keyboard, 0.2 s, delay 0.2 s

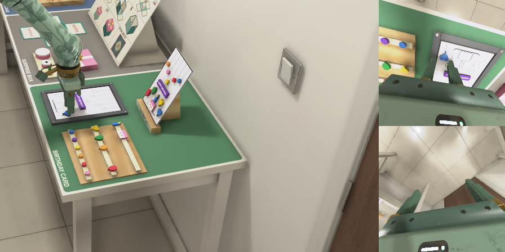R -68 895 517, 0 100 0, 14 0 99, 110. L -257 1080 1500, 1 100 0, -38 1 93, 29. Base. Camera 1941, 6 60 80, 99 -10 0

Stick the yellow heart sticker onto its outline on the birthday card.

L> d36 r3 s23
